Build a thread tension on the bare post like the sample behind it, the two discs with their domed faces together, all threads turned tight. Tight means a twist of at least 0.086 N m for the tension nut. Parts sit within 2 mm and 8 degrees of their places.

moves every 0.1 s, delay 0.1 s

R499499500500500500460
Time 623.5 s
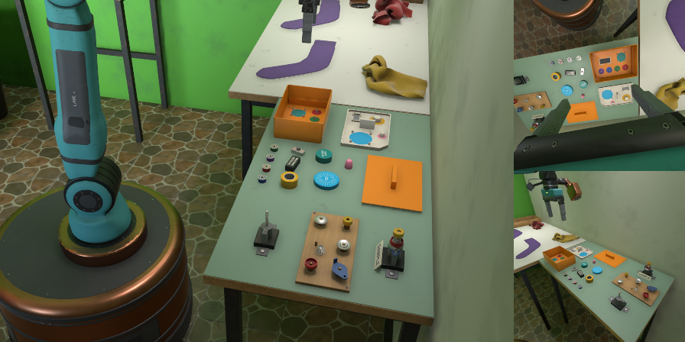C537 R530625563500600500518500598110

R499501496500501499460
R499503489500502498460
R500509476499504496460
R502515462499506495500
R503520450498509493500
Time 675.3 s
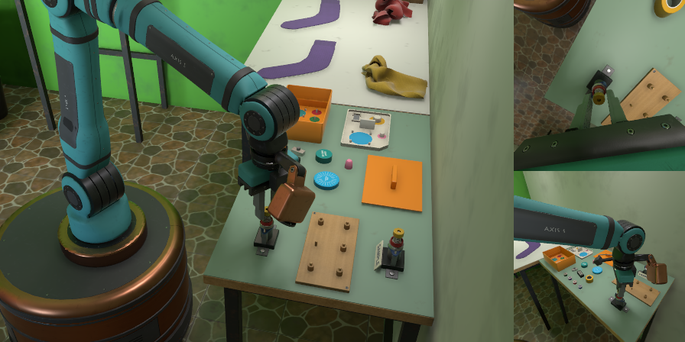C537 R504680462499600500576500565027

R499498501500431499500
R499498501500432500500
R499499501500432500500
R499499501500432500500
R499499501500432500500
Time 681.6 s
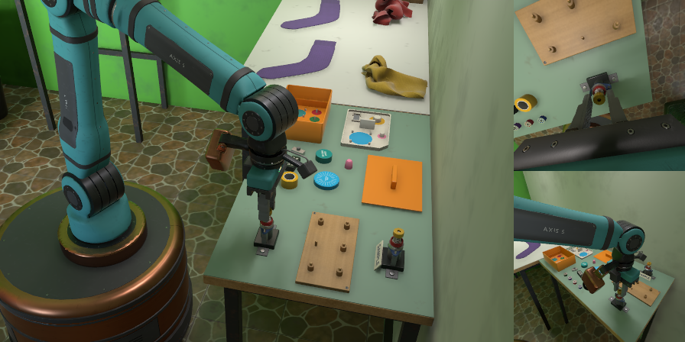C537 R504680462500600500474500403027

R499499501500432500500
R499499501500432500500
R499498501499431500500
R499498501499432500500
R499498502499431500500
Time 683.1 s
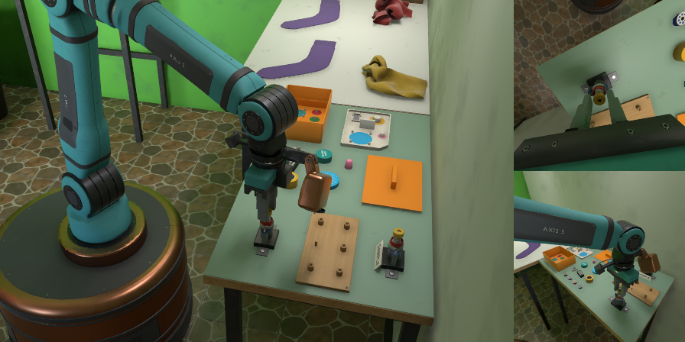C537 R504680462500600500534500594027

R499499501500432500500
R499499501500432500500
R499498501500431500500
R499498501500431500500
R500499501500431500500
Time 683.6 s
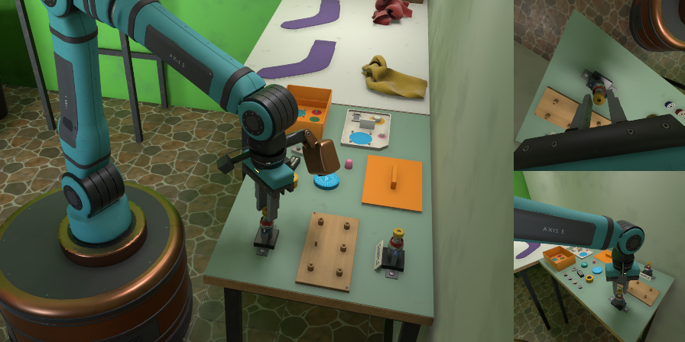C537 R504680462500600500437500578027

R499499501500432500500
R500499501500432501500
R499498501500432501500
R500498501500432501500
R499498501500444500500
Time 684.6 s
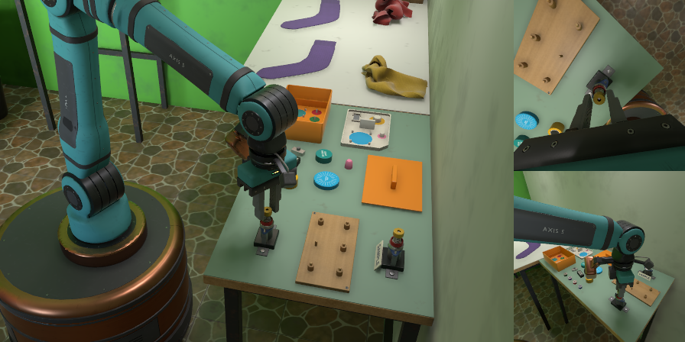C537 R504680462500600500421500439027

hold
hold
R499498501500513500497
R499499501500534500500
R499499501500555500500
R499499501500565500500
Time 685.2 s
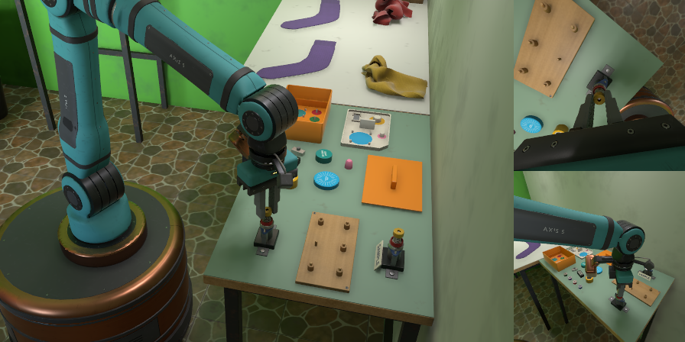C537 R504680462500600500413500451019

R499499501500568500500
R499499501500568500500
R499499501500569500500
R499499501499569500500
R499499501499569500500
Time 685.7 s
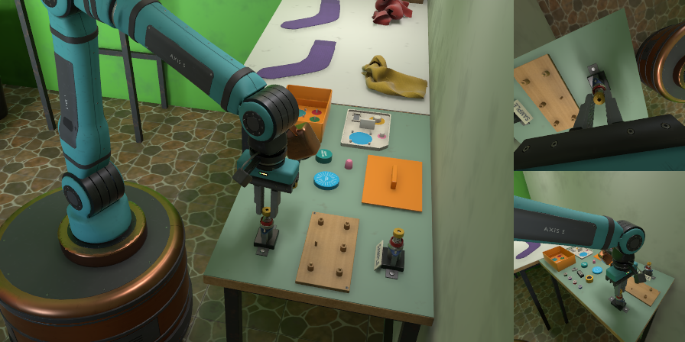C537 R504680462500600500412500547019

R499499501499568499500
R499499501500568499500
R499499501500568499500
R499499501500569500500
R499499501499569500500
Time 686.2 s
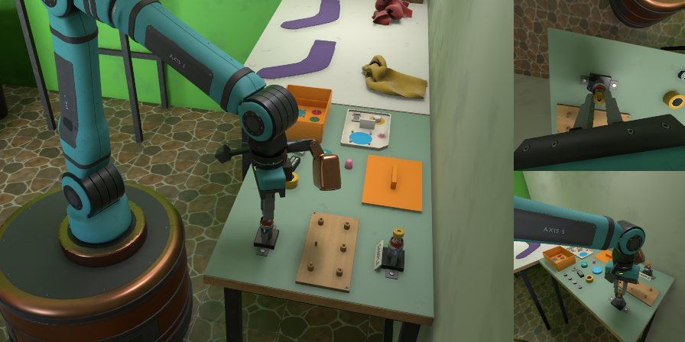C537 R504680462500600500495500600019

R499499501499569500500
R499499501500568500500
R499498501500568500500
R499498501500568500500
R499498501500568500500
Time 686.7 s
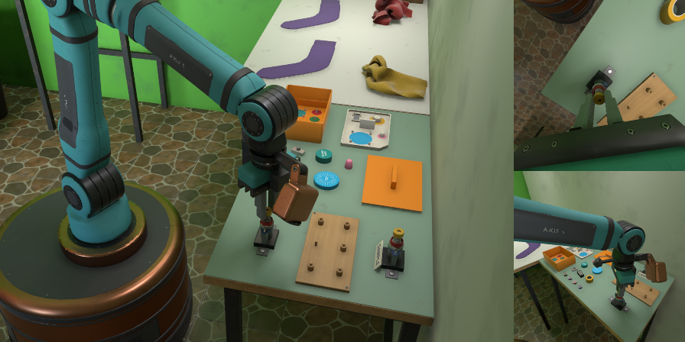C537 R504680462500600500583499556019

R499499501500568500500
R499499501500569500500
R499498501500569500500
R499498502500569500500
R499498502500568500500
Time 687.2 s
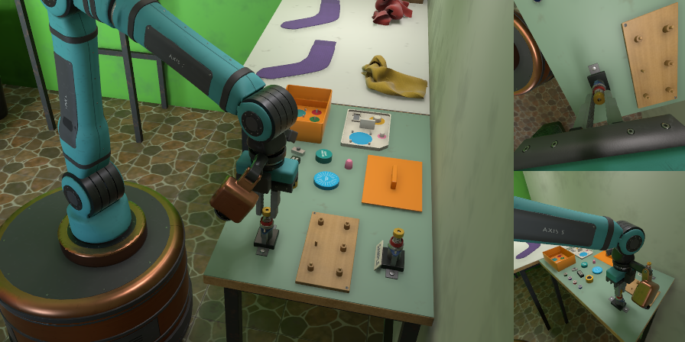C537 R504680462501600500591499458019

R499498501500568500500
R499498501501568500500
R499498501501568500500
R499498501501568500500
R500498501500556500500
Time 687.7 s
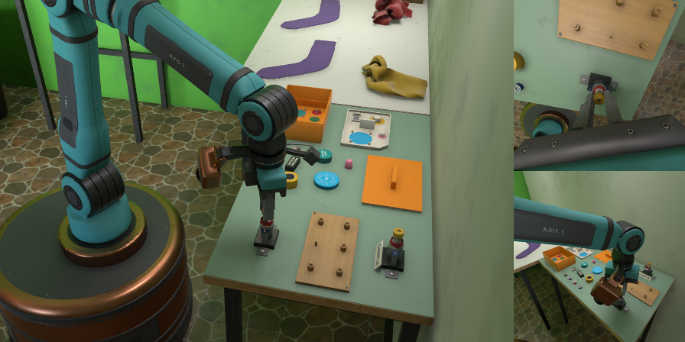C537 R504680462500600500511500401019

R500498501500535500500
hold
hold
hold
hold
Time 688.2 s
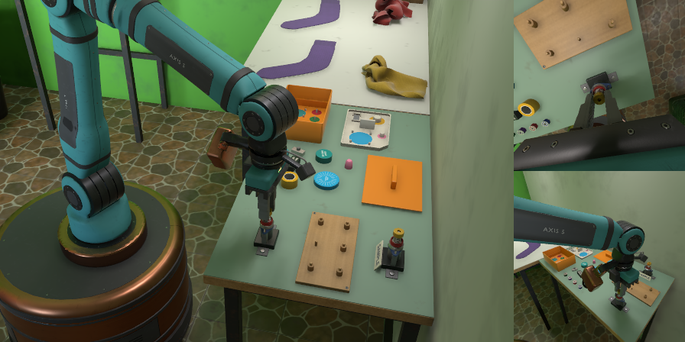C537 R504680462500600500461500408019

R499498501500499500508
hold
hold
hold
R500499501500488500500
R500499501500466500500
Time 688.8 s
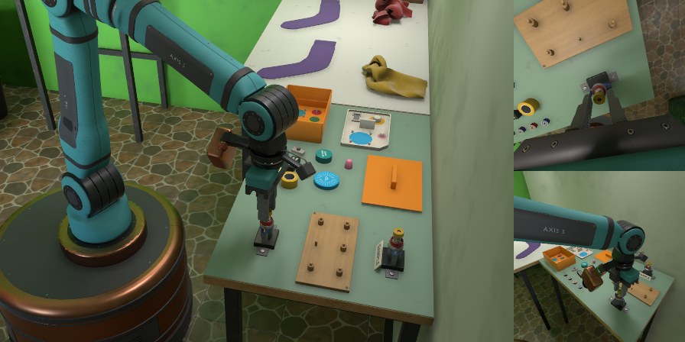C537 R504680462500600500461500408027

R500499501500446500500
R499499501500434500500
R499499501500432500500
R499499501500431500500
R499498501500432500500
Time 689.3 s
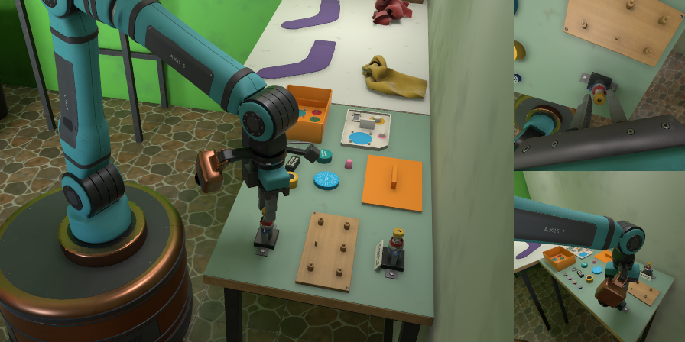C537 R504680462500600500542500409027

R499498501500432500500
R499498501499432500500
R499499501499431499500
R499499501500431499500
R499499501500431500500
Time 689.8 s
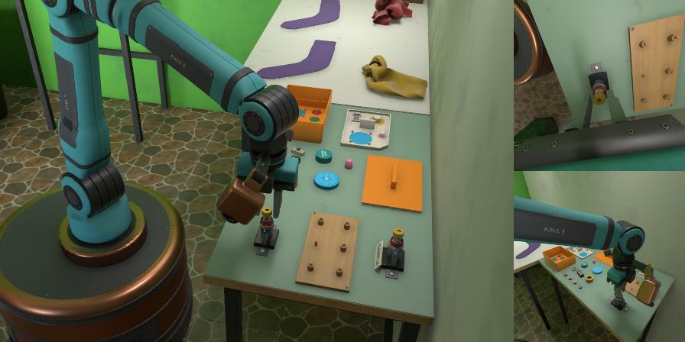C537 R504680462500600500599500489027

R500498501500432500500
R500498502499432500500
R499498501500432500500
R499499501500432500500
R499499501500432500500
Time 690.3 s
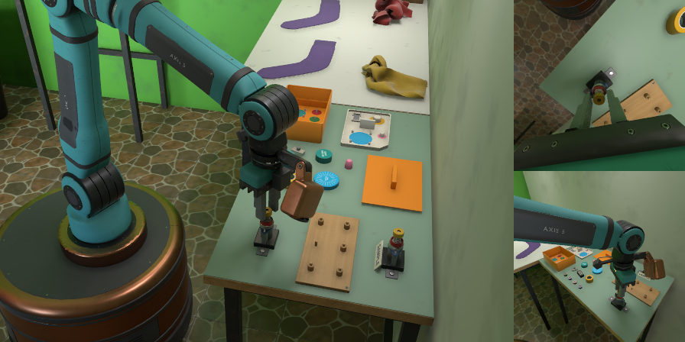C537 R504680462500600500561500579027

R499499501500432500500
R499498501500431500500
R499498501500431500500
R499499501501431500500
R499499501501432500500
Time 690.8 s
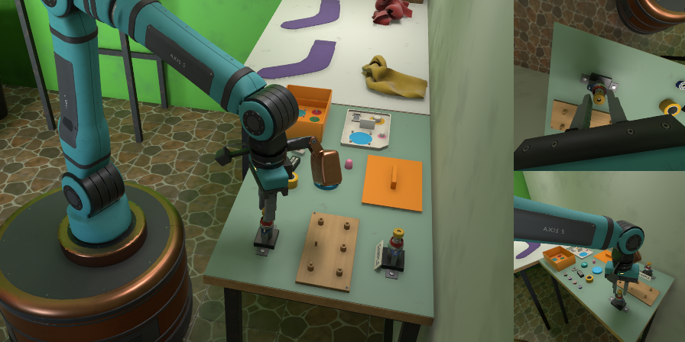C537 R504680462500600499463500593027

R499499501500432500500
R500498501500432500500
R500498501500432500500
R500499501500432501500
R499499500500432501500
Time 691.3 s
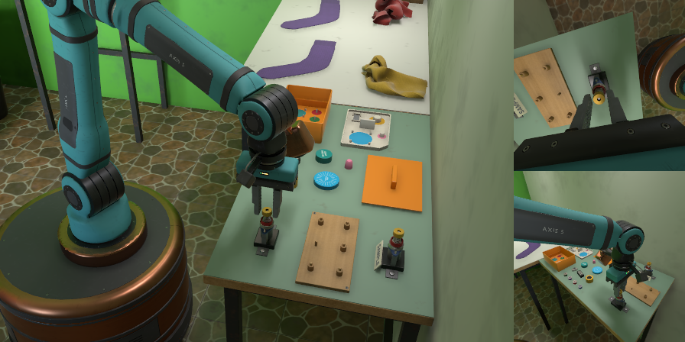C537 R504680462500600500401500517027

R499499501500431500500
R499498501500443500500
R499498501500465500500
hold
hold
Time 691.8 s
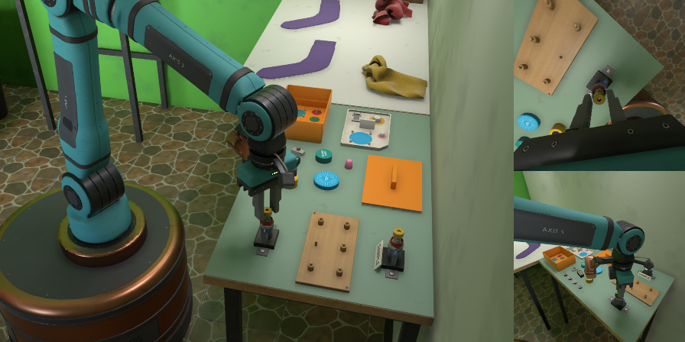C537 R504680462500600500420500440027

R500499501500501500489
hold
hold
hold
R499499501500512500500
R499499501500534500500
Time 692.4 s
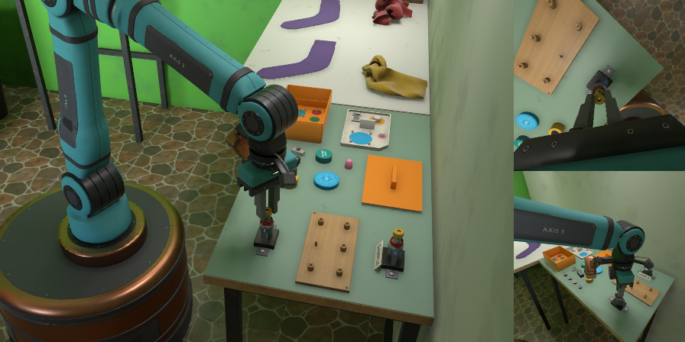C537 R504680462500600500420500440019

R499499501500554500500
R499499501500566500500
R499499501500568500500
R499499501500569500500
R499499501500568500500
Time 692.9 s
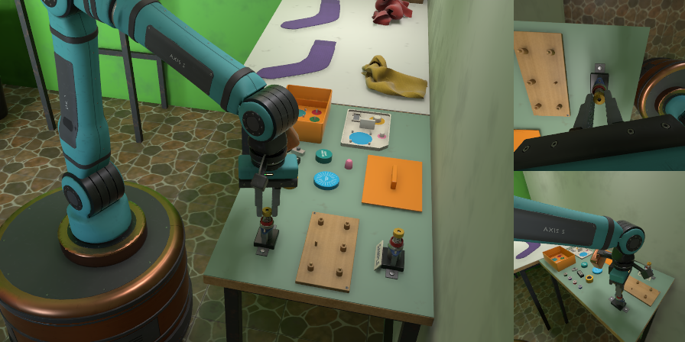C537 R504680462500600500400500508019

R499499501500569499500
R499499501499568499500
R499499501499569500500
R499499501500568500500
R499499501500569500500
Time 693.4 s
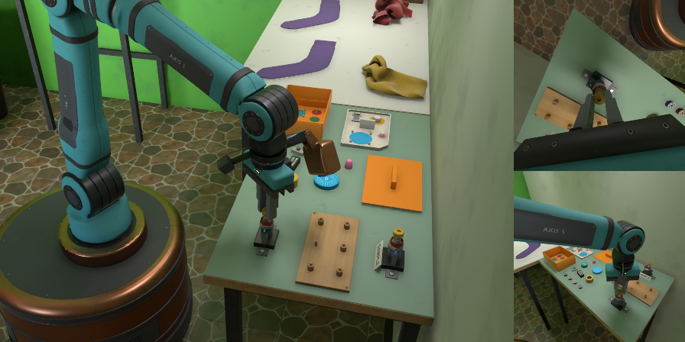C537 R504680462500600500455500589019

R499499501500568499500
R499499501499568500500
R499499501499568500500
R499499501500569500500
R499499501500569500500
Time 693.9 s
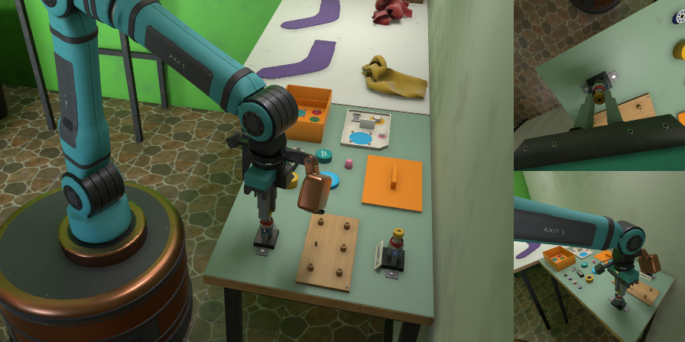C537 R504680462500600500553500585019

R499499501500568500500
R499499501500568500500
R499499501500568500500
R499499501500569501500
R499499501500568501500
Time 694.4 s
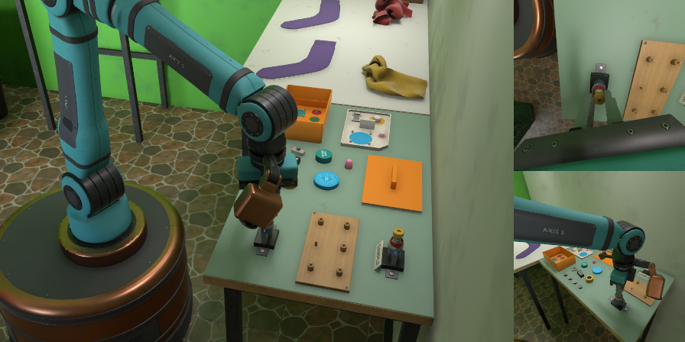C537 R504680462501600500600499498019

R499499501500568501500
R499499501500568500500
R499499501500569500500
R499499501500569500500
R499499501500569500500
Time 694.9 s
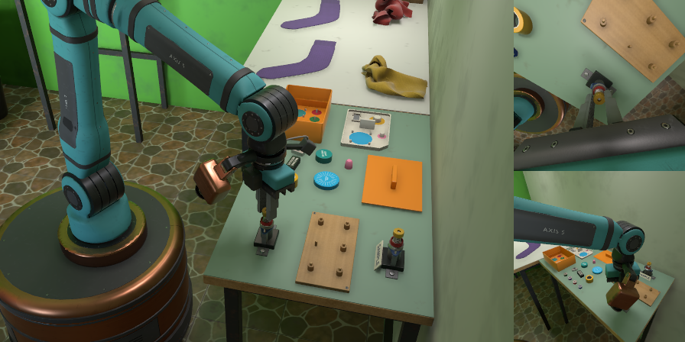C537 R504681462500600500550500413019

R499499501500568500500
R499499501500556500500
R499499501500534500500
hold
hold
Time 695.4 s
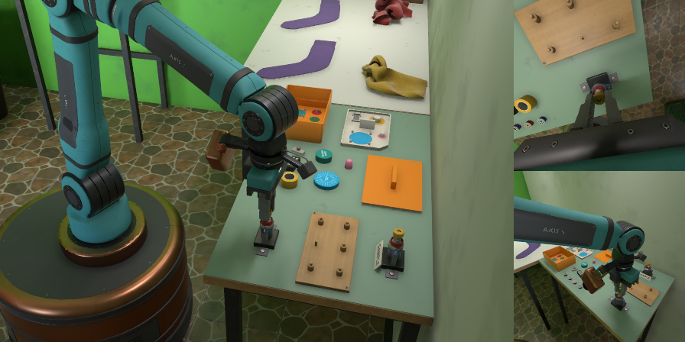C537 R504681462500600500463500407019

hold
R499499501500500500508
hold
R500499501500496500500
R500498501500478500500
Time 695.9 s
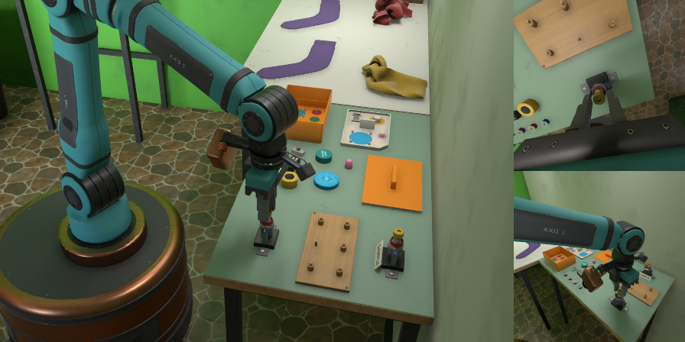C537 R504681462500600500461500408027

R500498501500457500500
R499498501500441500500
R499499501500436500500
R499499501500435500500
R499499502500435500500
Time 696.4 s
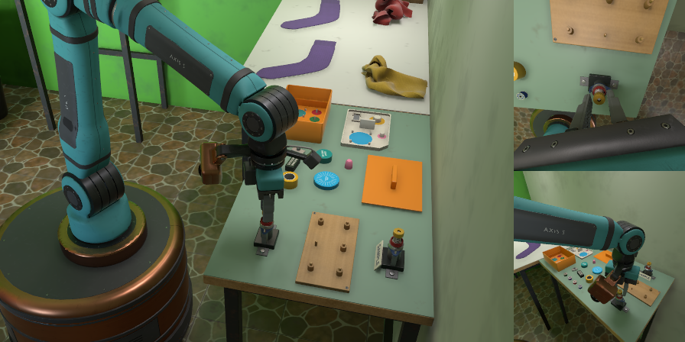C537 R504681462500600500519500402027

R499498502500434500500
R499498501499434500500
R499498501499435500500
R500499501499435500500
R499499501500435500500
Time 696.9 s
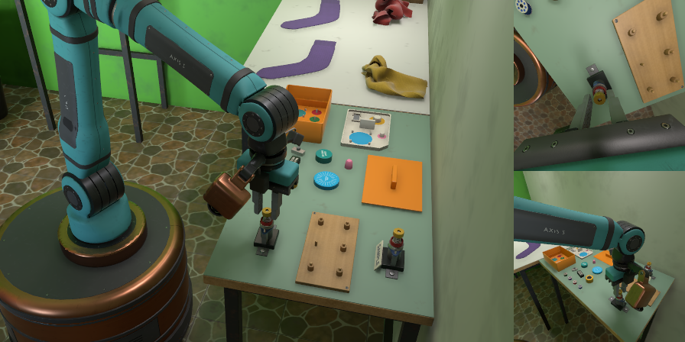C537 R504681462500600500592500462027

R499499501500435500500
R499498501500435500500
R499498501500435500500
R499498501500435500500
R499499501500435500500
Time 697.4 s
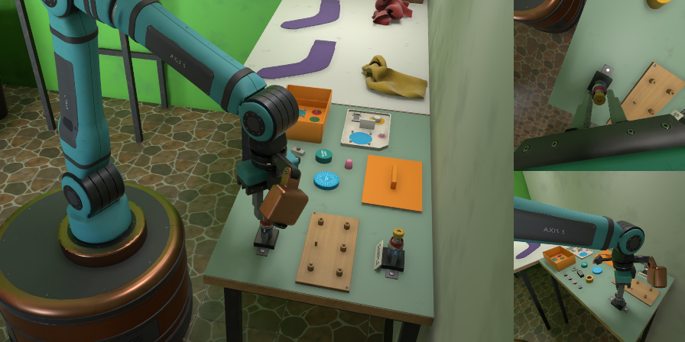C537 R504681462499600500583501555027

R499499501500435499500
R500499501500434499500
R499498501500434500500
R499499501500438500500
R499499501500457500500
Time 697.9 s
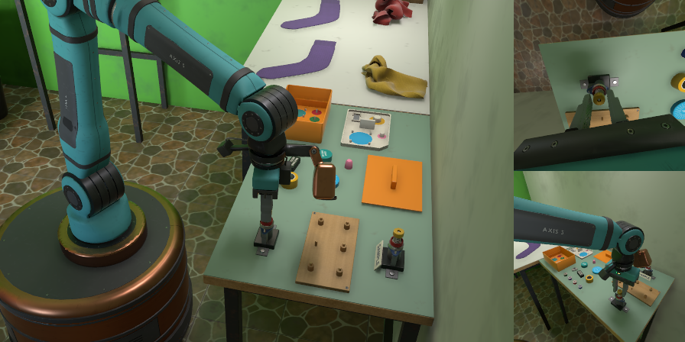C537 R504681462500600500500500600027

R499499501501478500500
hold
R500498501500499500486
hold
hold
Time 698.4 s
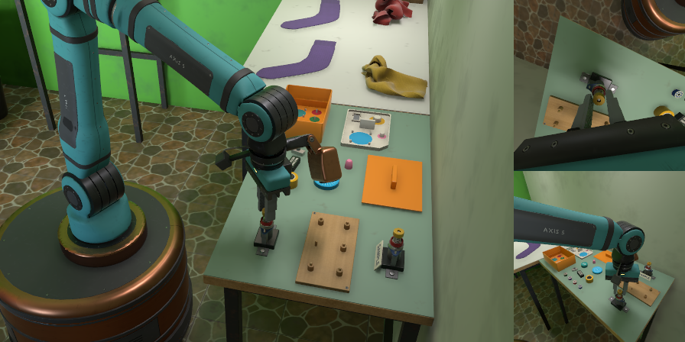C537 R504681462500600500462500593019

hold
R499498501500504500494
R499498501500522500500
R499498501500543500500
R499498501500559500500
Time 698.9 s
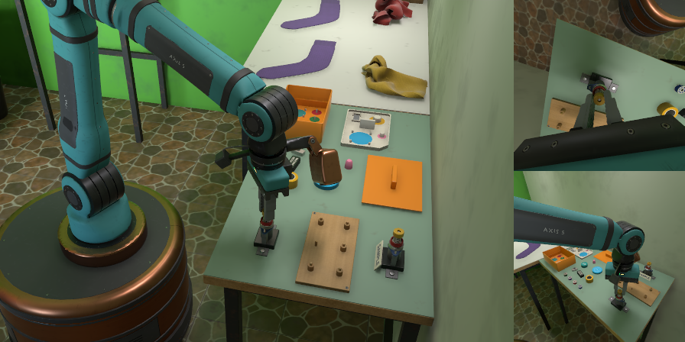C537 R504681462500600500474500597018

R499498502500565500500
R500498501500565500500
R500498501500565500500
R499498501500565500500
R499498501499566500500
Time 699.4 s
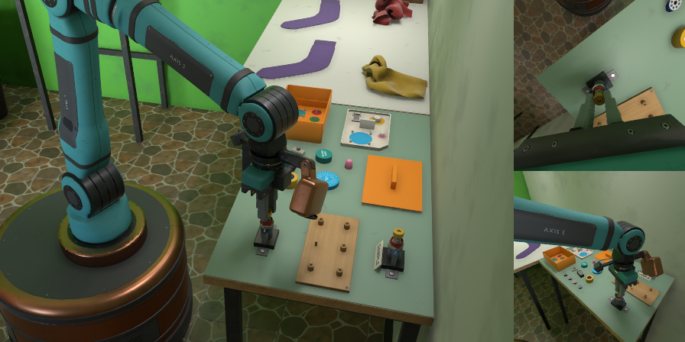C537 R504681462500600500564500577018

R499498501499566500500
R499498501499565500500
R499498501500565500500
R499498501500565500500
R499498501500565500500
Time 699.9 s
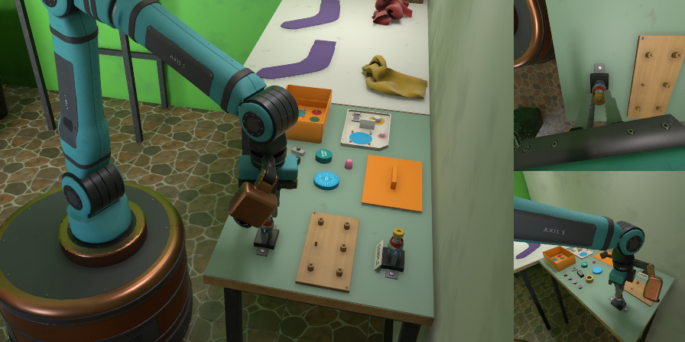C537 R504681462500600500599500489018

R499498501500565500500
R499498501500566500500
R499498501500566500500
R499498501500566500500
R499498501500566500500
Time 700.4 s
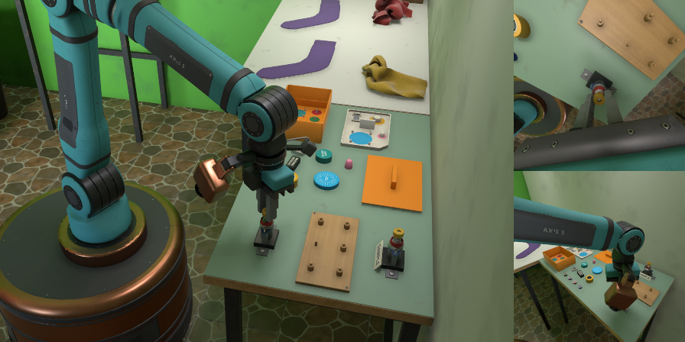C537 R504681462500600500546500411020

R499499501500566500500
R499499501500562500500
R499499501501544500500
R499499501501523500500
hold
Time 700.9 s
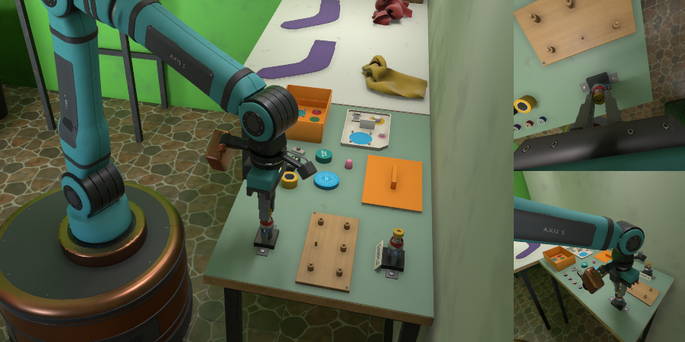C537 R504681462500600500464500407019

hold
hold
R500499501499500500512
hold
hold
R499498501
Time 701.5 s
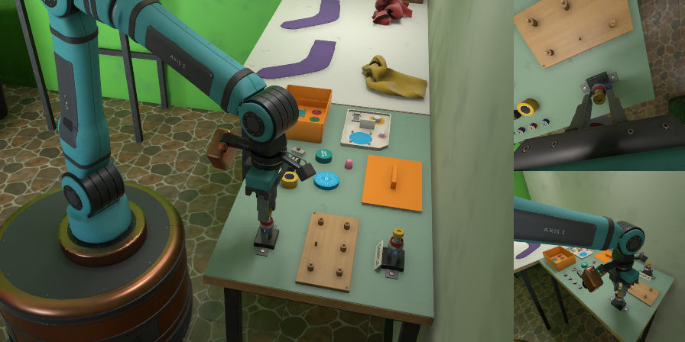C537 R504681462500600500462500408030

R499497501500500499515
R499491501
R499482501
R497465503
R494451505
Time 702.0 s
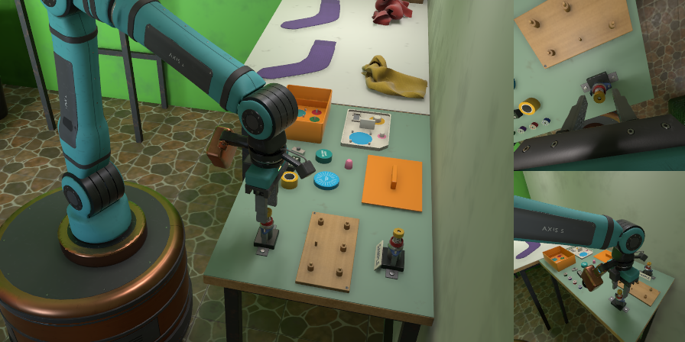C537 R504679462500600500462500408045

R488443510
R484443513
R485454513
R488468510
R494483506
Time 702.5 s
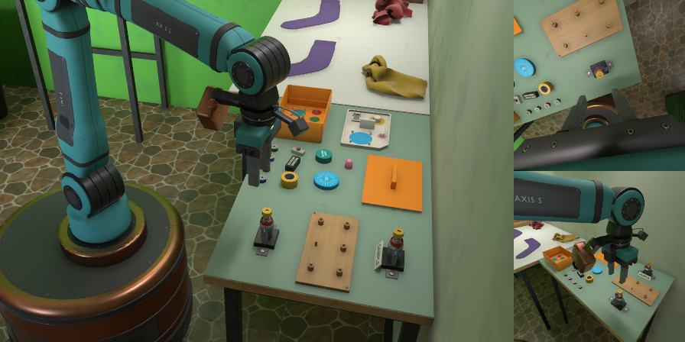C537 R500657466501600500462500408045

hold
hold
hold
hold
hold
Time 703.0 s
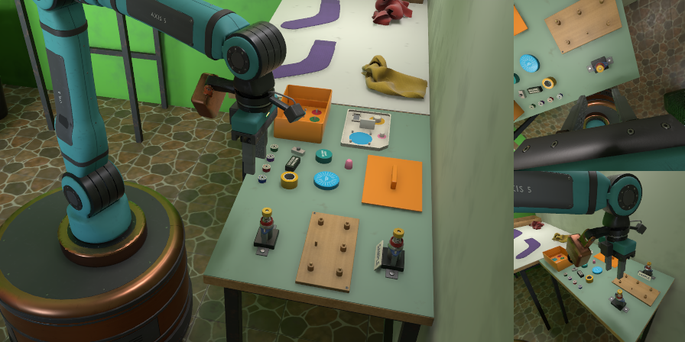C537 R498653467500600500462500408045

hold
hold
hold
hold
hold
